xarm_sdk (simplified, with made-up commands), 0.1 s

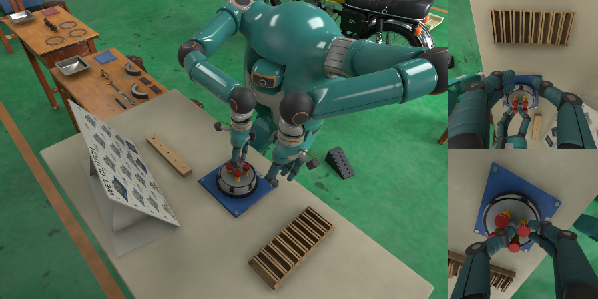R 403 160 104, 0 -1 -100, -86 -51 0, 19, tips 0 -21 145, 12 16 146, -12 16 147. L 427 348 204, -1 1 -100, 100 -1 -1, 27, tips 0 23 145, 12 -22 146, -12 -22 146. Base. Camera 882 630 848, -46 -52 -72, -76 65 1
right.set_servo_cartesian([403.2, 159.8, 103.6, 179.9, -0.3, -59.3])
right.set_gripper_position(130)
right.move_thumb(0.0, -20.7, 145.2)
right.move_index(11.5, 15.8, 146.2)
right.move_middle(-11.5, 15.7, 146.5)
left.set_servo_cartesian([427.2, 347.6, 204.5, -179.6, -0.6, 89.6])
left.set_gripper_position(184)
left.move_thumb(0.0, 22.7, 145.4)
left.move_index(11.5, -21.9, 146.2)
left.move_middle(-11.5, -21.7, 146.2)
base.move(0.0, 0.0, 0.0)

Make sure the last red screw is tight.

right.set_servo_cartesian([403.3, 159.8, 103.6, 179.9, -0.3, -59.4])
right.set_gripper_position(414)
right.move_thumb(0.0, -43.7, 145.2)
right.move_index(11.5, 42.8, 146.2)
right.move_middle(-11.5, 40.7, 146.5)
left.set_servo_cartesian([427.2, 347.5, 204.7, -179.6, -0.6, 89.6])
left.set_gripper_position(186)
left.move_thumb(0.0, 23.6, 145.0)
left.move_index(11.5, -22.5, 146.2)
left.move_middle(-11.5, -21.3, 146.1)
base.move(0.1, 0.0, 0.0)
